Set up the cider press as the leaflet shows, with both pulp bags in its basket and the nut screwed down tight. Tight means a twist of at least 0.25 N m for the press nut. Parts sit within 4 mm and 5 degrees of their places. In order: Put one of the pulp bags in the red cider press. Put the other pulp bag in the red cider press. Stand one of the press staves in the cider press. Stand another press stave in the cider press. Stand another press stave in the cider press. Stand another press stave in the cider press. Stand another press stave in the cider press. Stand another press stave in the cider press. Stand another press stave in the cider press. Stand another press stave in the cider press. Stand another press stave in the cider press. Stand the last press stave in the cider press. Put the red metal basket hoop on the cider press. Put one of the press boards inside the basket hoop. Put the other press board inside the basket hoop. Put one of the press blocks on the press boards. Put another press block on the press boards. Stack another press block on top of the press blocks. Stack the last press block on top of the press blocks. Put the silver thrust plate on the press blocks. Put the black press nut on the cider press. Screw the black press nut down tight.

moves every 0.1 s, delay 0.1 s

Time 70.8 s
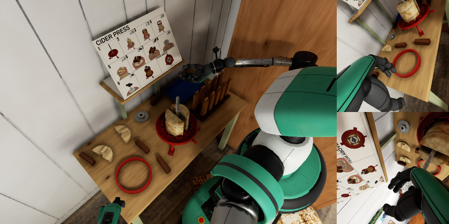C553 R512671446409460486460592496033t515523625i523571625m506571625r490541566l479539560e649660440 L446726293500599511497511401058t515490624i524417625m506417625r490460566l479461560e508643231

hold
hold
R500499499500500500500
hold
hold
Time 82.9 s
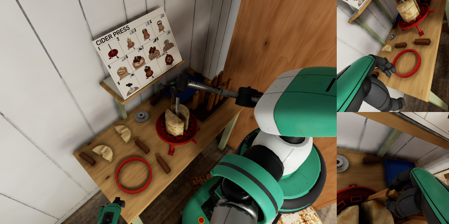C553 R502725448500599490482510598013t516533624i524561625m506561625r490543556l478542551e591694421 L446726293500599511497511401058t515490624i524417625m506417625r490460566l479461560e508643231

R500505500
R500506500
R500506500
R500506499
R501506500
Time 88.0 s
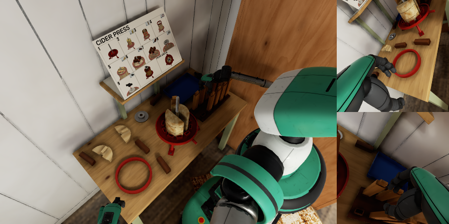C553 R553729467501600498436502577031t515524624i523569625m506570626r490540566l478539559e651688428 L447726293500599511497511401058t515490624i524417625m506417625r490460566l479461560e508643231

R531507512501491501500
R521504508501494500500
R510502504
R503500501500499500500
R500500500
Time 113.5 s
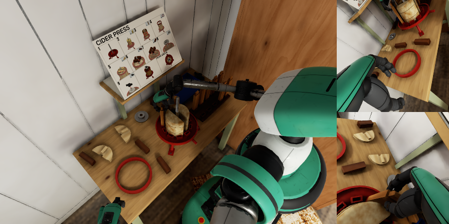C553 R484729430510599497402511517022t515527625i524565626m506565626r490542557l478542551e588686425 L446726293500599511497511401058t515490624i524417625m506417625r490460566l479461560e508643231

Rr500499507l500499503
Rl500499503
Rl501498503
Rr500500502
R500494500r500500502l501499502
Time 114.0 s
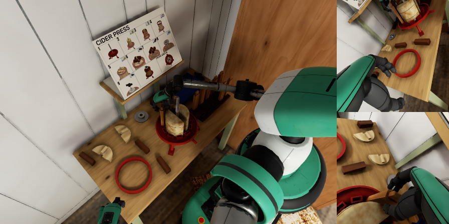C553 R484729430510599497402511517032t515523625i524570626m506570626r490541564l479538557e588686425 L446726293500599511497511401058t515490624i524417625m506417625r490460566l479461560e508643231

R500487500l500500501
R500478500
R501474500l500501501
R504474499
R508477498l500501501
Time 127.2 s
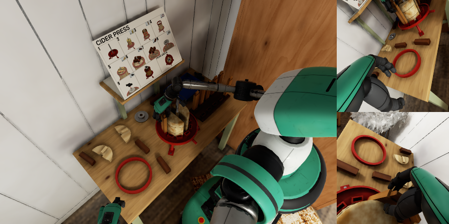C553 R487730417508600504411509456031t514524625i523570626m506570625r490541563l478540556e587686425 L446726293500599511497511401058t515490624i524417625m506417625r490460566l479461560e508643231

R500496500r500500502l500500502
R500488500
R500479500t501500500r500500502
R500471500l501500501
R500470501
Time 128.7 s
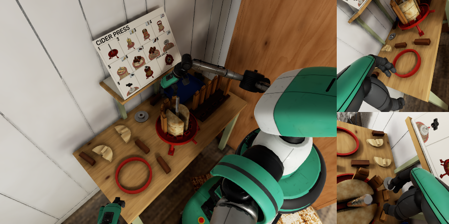C553 R498710442511599500401511498031t515524625i523570626m506570625r490541566l479539560e598679435 L446726293500599511497511401058t515490624i524417625m506417625r490460566l479461560e508643231

R534512528500519499500e534505508
R535514527500520499500e534506506
R534515526500520499500
R533516525500519499500
R531516525500519499500
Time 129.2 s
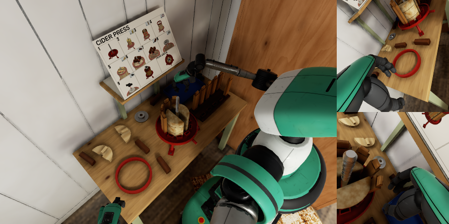C553 R515717456511599496406512532031t515524625i523570626m506570625r490541566l479539560e615682438 L446726293500599511497511401058t515490624i524417625m506417625r490460566l479461560e508643231

R531518525500519499500
R530519525500519499500
R531521523499518499500
R531522522499518499500
R528521519500516499500
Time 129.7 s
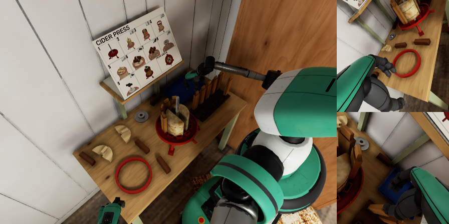C553 R531727468511599491422514561031t515524625i523570626m506570625r490541566l479539560e628683437 L446726293500599511497511401058t515490624i524417625m506417625r490460566l479461560e508643231

R523518514500512500500
R515512508500507500500
R507505503
hold
hold
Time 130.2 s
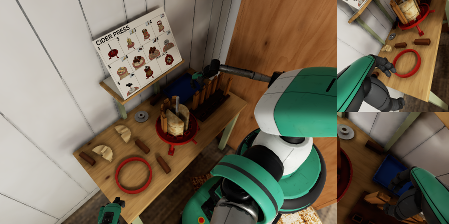C553 R537732472510599490430514570031t515524625i523570626m506570625r490541566l479539560e633684436 L446726293500599511497511401058t515490624i524417625m506417625r490460566l479461560e508643231

hold
R499510501
R499520501
R500527500500501500500
R500526500
R500525500
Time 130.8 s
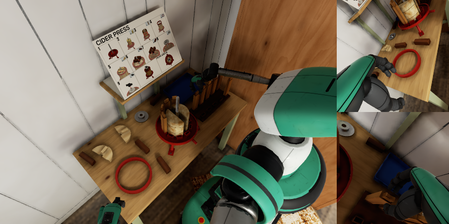C553 R537742473510599490430514570031t515524625i523570626m506570625r490541566l479539560e632687435 L446726293500599511497511401058t515490624i524417625m506417625r490460566l479461560e508643231

R500521500
R501513500
hold
R500500500
hold
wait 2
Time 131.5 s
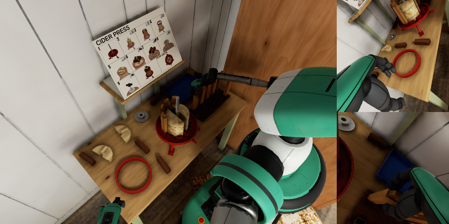C553 R537747473510599490430514570031t515524625i523570626m506570625r490541566l479539560e631689434 L446726293500599511497511401058t515490624i524417625m506417625r490460566l479461560e508643231

R500499500t500506500i500494500m500495500
hold
Rt500506500i500494500m500495500
Rt500505500i500494500m500495500
Rt500505500i500494500m500495500
Rt500505500i500494500m500495500
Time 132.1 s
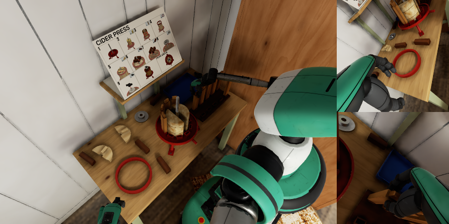C553 R537747473510599490430514570016t515531625i524561626m506562626r490541566l479539560e631689434 L446726293500599511497511401058t515490624i524417625m506417625r490460566l479461560e508643231

Rt500500499i500500499m500495499
Rt500508497i499496498m500497498r500500499l500500499
Rt501516495i499493497m500496497r500500497l501500497
Rt502521493i499490497m500494497
Rm500493497r500500497l501501497
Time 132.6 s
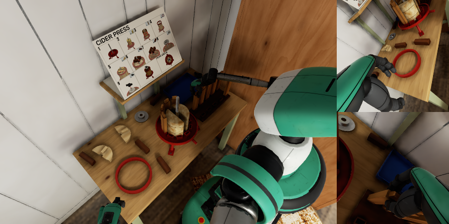C553 R537747473510599490430514570014t515532624i524560625m506561625r490541564l479539557e631689434 L446726293500599511497511401058t515490624i524417625m506417625r490460566l479461560e508643231

R500495500t502518494i498490497m500492497r500500497l501500497
R500487500e502493504
R500476499500499500500r500500497l500500498
R500466497
R499461488500496500500r500500497l500500498
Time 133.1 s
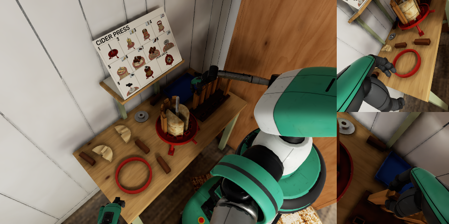C553 R537739472509599490429514570013t515532624i524560626m507561625r491540560l479539554e632686435 L446726293500599511497511401058t515490624i524417625m506417625r490460566l479461560e508643231

R498459476500491500500
R497464463499486500500r500501497l500501498
R495471454499482500500
R495479449499480500500
R494485447500479499500r499501499l500501499
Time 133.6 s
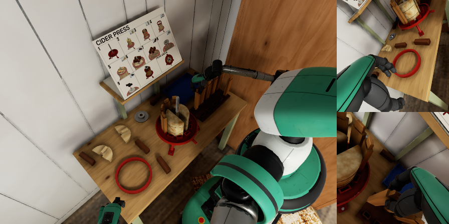C553 R535722451511599493413513547013t515533624i524560626m507561625r491541557l479540552e636682437 L446726293500599511497511401058t515490624i524417625m506417625r490460566l479461560e508643231

R494490448500479499500
R493493449499479500500
R493494451499479500500
R492495453499479500500
R490494455499479500500e487502501
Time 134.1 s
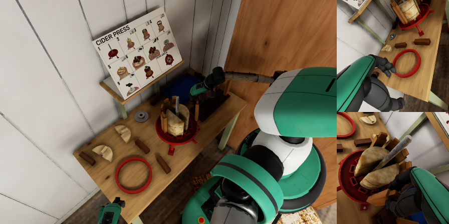C553 R532719429513599498402513516013t515533624i524560626m507561625r490542556l478541551e633684437 L446726293500599511497511401058t515490624i524417625m506417625r490460566l479461560e508643231

R489495457499480500500
R488494461500480500500
R487495464500480500500
R486494467500480500500
R484494471499480501500
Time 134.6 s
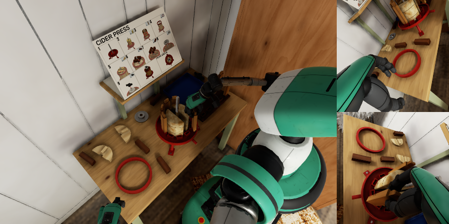C553 R526716409513599503403513481013t515533624i524560626m507561625r490542556l478541551e622686436 L446726293500599511497511401058t515490624i524417625m506417625r490460566l479461560e508643231

R482495476499479501500
R480496480499479501500t503517495m499491496r500501499l500501500
R479498485500480500500
R477499489500480500500
R475501494499480501500
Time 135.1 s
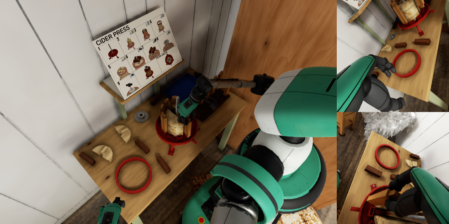C553 R514715399511599507418513444013t516532624i524560626m506561625r490543556l478542551e607686434 L446726293500599511497511401058t515490624i524417625m506417625r490460566l479461560e508643231

R474504499499480501500
R474505504499480501500
R473506508500480501500
R474507512500480501500
R475507515500481501500
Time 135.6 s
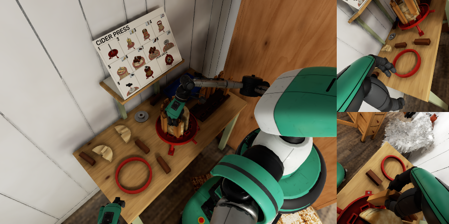C553 R502717402507599509440512421013t516532624i524560626m506561625r490543556l478542551e592683430 L446726293500599511497511401058t515490624i524417625m506417625r490460566l479461560e508643231

R479506514500485501500
R485504512501489501500
R491502508501493501500
hold
R500500501500499500500
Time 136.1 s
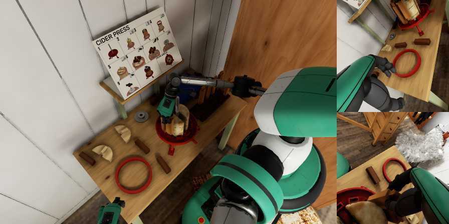C553 R495720407505599510455511412013t516532624i524560626m506561625r490543556l478542551e583680426 L446726293500599511497511401058t515490624i524417625m506417625r490460566l479461560e508643231

hold
R500499500
hold
R501502501
R503508502498500500500
R504510503
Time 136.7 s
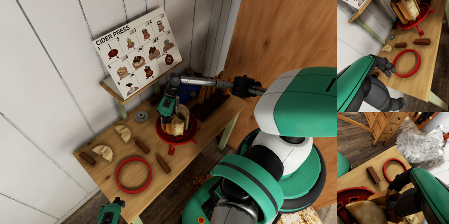C553 R495720407505599510455511411013t516532624i524560626m506561625r490543556l478542551e584681426 L446726293500599511497511401058t515490624i524417625m506417625r490460566l479461560e508643231

R502506502
hold
hold
hold
R501500500500500499500
R501500500499500499500
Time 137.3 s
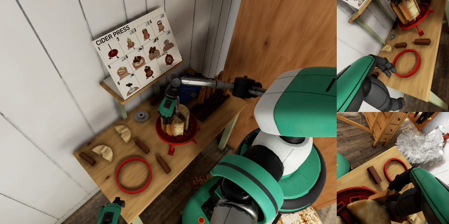C553 R496723408505600508455510411013t516532624i524560626m506561625r490543556l478542551e584682426 L446726293500599511497511401058t515490624i524417625m506417625r490460566l479461560e508643231

R501501500499499499500
R501503499
R500504499
R500505500
R500504500
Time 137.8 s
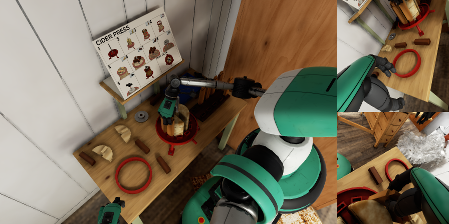C553 R496724408506600508456510411013t516532624i524560626m506561625r490543556l478542551e584682425 L446726293500599511497511401058t515490624i524417625m506417625r490460566l479461560e508643231

R501505500
R500505500
R500506500
R500505500
R501505500
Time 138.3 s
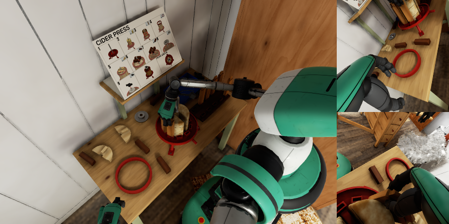C553 R496727408506600508456510411013t516532624i524560626m506561625r490543556l478542551e584683425 L446726293500599511497511401058t515490624i524417625m506417625r490460566l479461560e508643231

R500506500
R500506500
R500504499
hold
R501502500
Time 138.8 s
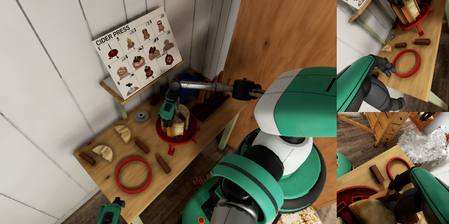C553 R496729408506600508456509411013t516532624i524560626m506561625r490543556l478542551e584684424 L446726293500599511497511401058t515490624i524417625m506417625r490460566l479461560e508643231

hold
hold
R500500500
hold
R500500500
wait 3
Rt501509498i499495499m500496499
Rt500501500i500499500m500499500
Rt500499500i500501500m500501500
Rt500499500i500502500m500502500
Rt500499500i500503500m500503500
Rt500498500i500503500m500503500
Rt500493500i500508500m500507500r500499504l500498503
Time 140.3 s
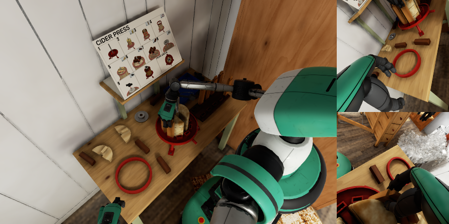C553 R496729408506600508456510411019t516530625i524563626m506563625r490543556l478542551e584684424 L446726293500599511497511401058t515490624i524417625m506417625r490460566l479461560e508643231

Rl500499503
Ri500504500r500498507l501498505
Rt500499500l501499503
Rr500500504
Rr500500502l500500502
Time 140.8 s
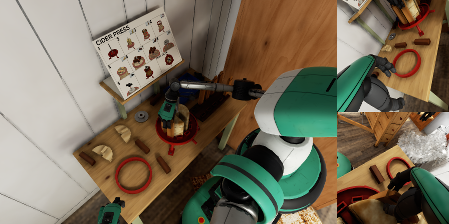C553 R496729408506600508456510411031t515523625i524570626m506570625r490540563l478540556e584684424 L446726293500599511497511401058t515490624i524417625m506417625r490460566l479461560e508643231

R500495500r500500502
R500487500r500500502l500500502
R500478500r500500502l500500502
R500471500
R502469500500502499500l501500501
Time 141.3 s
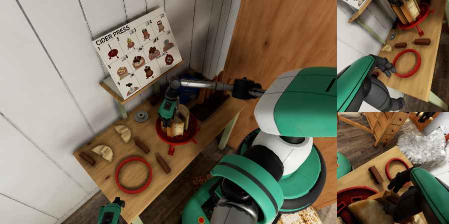C553 R496723408506600508456510411031t515524625i524570626m506570625r490541566l478540559e584681426 L446726293500599511497511401058t515490624i524417625m506417625r490460566l479461560e508643231

R505472501500503500500
R511480502500507500500l501499501
R517486503500511500500
R524491504500515499500
R528495506500518500500
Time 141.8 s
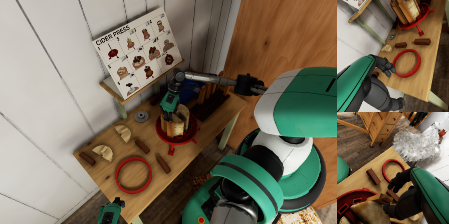C553 R501712408507600507446510417031t515524625i524570626m506570625r490541566l479539560e591681431 L446726293500599511497511401058t515490624i524417625m506417625r490460566l479461560e508643231

R530499507501520500500
R530501507501520500500
R530502508500520499500
R529504509500520499500
R528505511500520499500e538499507
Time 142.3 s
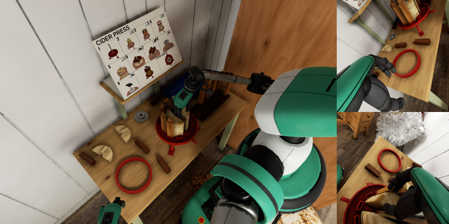C553 R516712412509599505420511441031t515524625i524570626m506570625r490541566l479539560e612685436 L446726293500599511497511401058t515490624i524417625m506417625r490460566l479461560e508643231

R527505512500520500500
R527505514500520500500
R526506515501520499500
R525506518501520499500
R523506521500520499500
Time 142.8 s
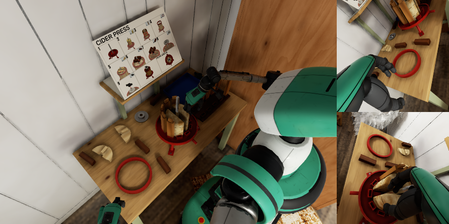C553 R530715419511599502405511473031t515524625i524570626m506570625r490541566l479539560e630683437 L447726293500599511497511401058t515490624i524417625m506417625r490460566l479461560e508643231

R521506525500520499500
R520507528500519499500
R518508531501519499500
R517509534501520500500
R515509539501520500500
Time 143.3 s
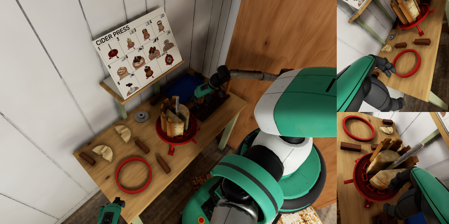C553 R541719435512599498401512511031t515524625i524570626m506570625r490541566l479539560e643679436 L446726293500599511497511401058t515490624i524417625m506417625r490460566l479461560e508643231

R513510543500520499500
R511511546500520499500
R510513548500520500500
R509513551501520500500
R508514554501520499500
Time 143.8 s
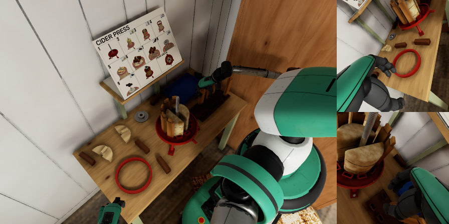C553 R546725455511599494410513541031t515524625i524570626m506570625r490541566l479539560e647678436 L446726293500599511497511401058t515490624i524417625m506417625r490460566l479461560e508643231

R506514554501520499500
R505513552501519499500
R504511544501515500500
R503508532501511500500
R501504519501507500500
